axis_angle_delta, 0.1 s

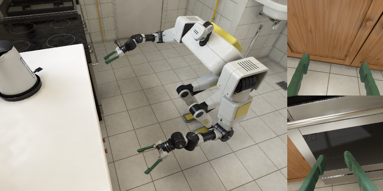R 777 -513 610, 89 -1 -45, 0 -100 0, 46. L 741 364 457, 85 0 -53, 0 -100 0, 124. Camera 901 781 1494, -24 -65 -72, -95 32 2

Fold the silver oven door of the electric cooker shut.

right position: -4.0 0.1 -0.2; rotation: 0.39 0.52 0.76 0.6; gripper: 8.6
left position: 0.0 0.0 0.0; rotation: 0.38 0.54 0.75 0.1
